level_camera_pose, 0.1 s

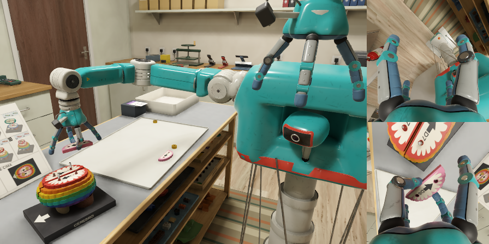R -348 369 779, 0 100 2, -66 -1 75, 30, tips 0 -23 120, 75 0 122, 0 21 120, -79 0 121. L 190 92 405, 0 100 0, -89 0 45, 126, tips 0 73 123, 73 0 123, 0 -73 123, -73 0 123. Base. Camera 550, 0 35 94, 100 -1 0
R413592445500600502434499575030t500500500i500500500m500500500r500500500 L548523351500600500411500545126t500500500i500500500m500500500r500500500 B500500500

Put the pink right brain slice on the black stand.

R410592437500600501431499572016t500529482m500462470
